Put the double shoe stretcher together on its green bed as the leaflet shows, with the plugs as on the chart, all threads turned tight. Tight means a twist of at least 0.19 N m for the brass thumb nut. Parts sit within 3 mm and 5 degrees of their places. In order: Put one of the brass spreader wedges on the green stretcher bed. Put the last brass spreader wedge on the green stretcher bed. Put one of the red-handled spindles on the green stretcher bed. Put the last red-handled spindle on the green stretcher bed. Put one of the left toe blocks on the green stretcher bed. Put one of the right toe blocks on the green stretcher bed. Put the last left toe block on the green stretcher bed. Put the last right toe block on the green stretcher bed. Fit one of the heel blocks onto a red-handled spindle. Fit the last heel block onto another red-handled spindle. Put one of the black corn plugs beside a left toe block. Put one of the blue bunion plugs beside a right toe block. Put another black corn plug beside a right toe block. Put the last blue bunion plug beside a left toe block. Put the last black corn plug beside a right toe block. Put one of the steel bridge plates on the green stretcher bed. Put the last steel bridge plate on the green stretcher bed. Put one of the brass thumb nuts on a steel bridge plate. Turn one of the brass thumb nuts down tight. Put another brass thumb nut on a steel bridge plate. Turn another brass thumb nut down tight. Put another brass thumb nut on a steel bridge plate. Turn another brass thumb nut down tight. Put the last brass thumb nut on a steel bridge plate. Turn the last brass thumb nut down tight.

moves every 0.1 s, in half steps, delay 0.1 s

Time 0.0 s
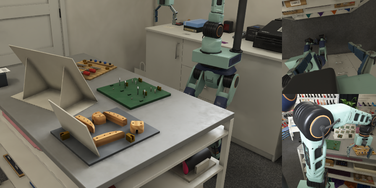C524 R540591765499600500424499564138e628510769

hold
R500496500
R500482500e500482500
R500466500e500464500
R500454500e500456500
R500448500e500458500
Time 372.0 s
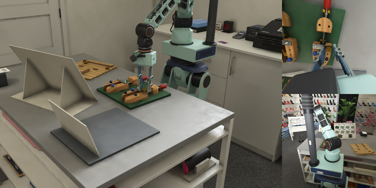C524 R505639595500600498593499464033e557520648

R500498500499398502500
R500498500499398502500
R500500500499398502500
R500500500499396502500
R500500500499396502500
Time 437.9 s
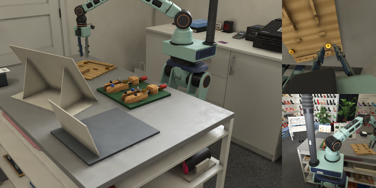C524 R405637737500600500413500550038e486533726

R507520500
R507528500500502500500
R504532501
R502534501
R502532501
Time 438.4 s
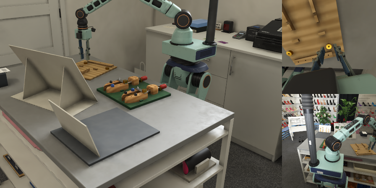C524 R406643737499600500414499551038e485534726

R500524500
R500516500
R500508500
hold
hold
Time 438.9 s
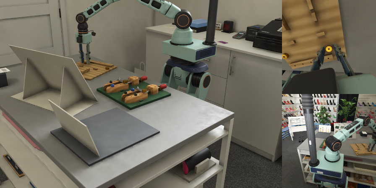C524 R406649737500600500414500551038e484537727

R500500500500500500478
hold
hold
hold
hold
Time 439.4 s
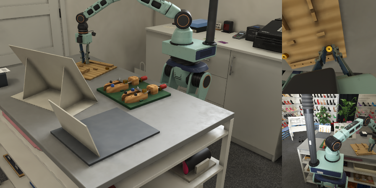C524 R406649737500600500414500551024e484537727

hold
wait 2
R500488500
R501476498
R509460487500498500500
R519452471501492498500
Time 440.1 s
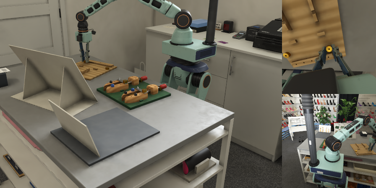C524 R407645736499600500414499551024e484535727

R536458445501478498500
R553474422501462498500
R563484410500456500500
R566488402498456499500
R569492402499456497500
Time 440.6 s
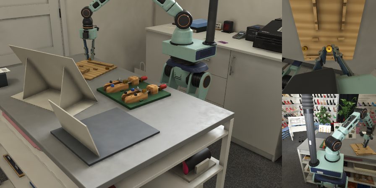C524 R419637718499600500403499524024e493521720

R566492402499456497500
R566492402499456497500
R568492403501458498500
R568492403500458500500
R567492400498456499500
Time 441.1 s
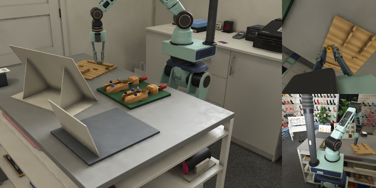C524 R438635691500600501401500483024e503511711

R565492404499456497500
R565492404499458497500
R568492403498458499500
R565492404498458499500
R565492404500458500500
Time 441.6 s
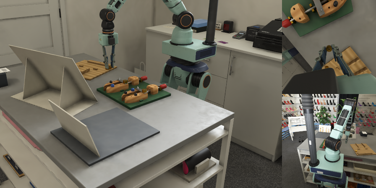C524 R456633663500600500417500445024e510505702

R565492404501458498500
R567490400498456499500
R566492402498458499500
R565492404498456499500
R566492402498456499500
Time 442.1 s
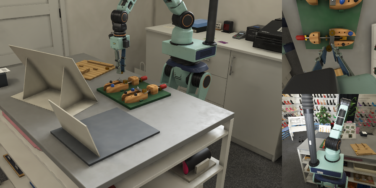C524 R474630637500600501446501416024e515505692

R564492405498458499500
R561494411498460499500
R555496419498462499500
R547500431498464499500
R535510446498476499500
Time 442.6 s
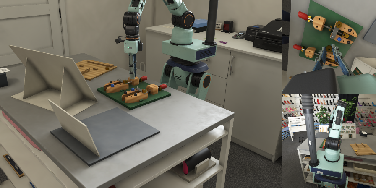C524 R491629612501600501482501402024e517509681

R525516461500488500500
R513518480
R504514493
R500508500
hold
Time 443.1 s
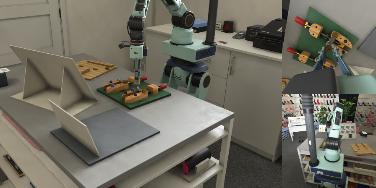C524 R495633605501600501490501400024e516513675

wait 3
R500500500
hold
hold
R502502501
R503506499499500502500
R504510498
R503510499499500502500
R502510501
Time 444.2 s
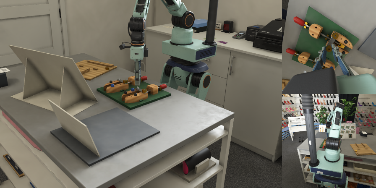C524 R496634605500600500490500400024e516513674

R500510500
R500510500
R500512500
R500510500
R500510500
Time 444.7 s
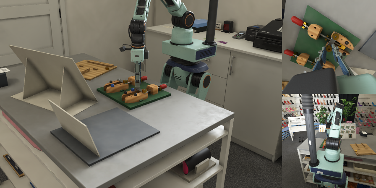C524 R496637605500600500490500400024e516514673

R500510500
hold
R498506499
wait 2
R498500499
hold
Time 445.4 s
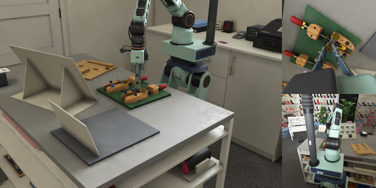C524 R496638605500600500490500400024e516515673

hold
hold
R500500500
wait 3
R500500500500500500510
R500502500500500500508
R498504499
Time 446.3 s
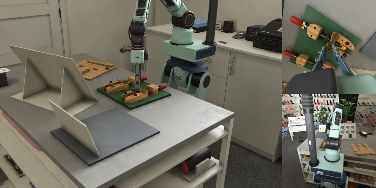C524 R496638605500600500490500400026e516515673

hold
hold
R500496500
R500492500500496500500
R500492500500464500500
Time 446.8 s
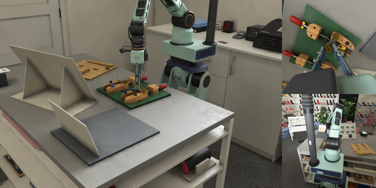C524 R496638605500600500491500400032e515515673

R500498500500428500500
R497502501500412500500
R497500501498408499500
R500500500498408499500
R500500500500410500500
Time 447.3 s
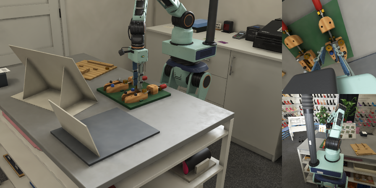C524 R496638605500600500557500418032e510517676

R500500500500408500500
R500500500500412500500
R500500500500442500500
hold
hold
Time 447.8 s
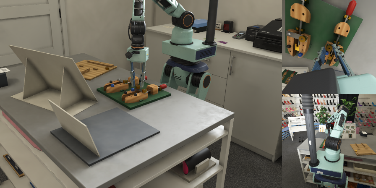C524 R496638605500600500596500474032e504521680

R500500500500500500481
hold
hold
R497500501500502500500
hold
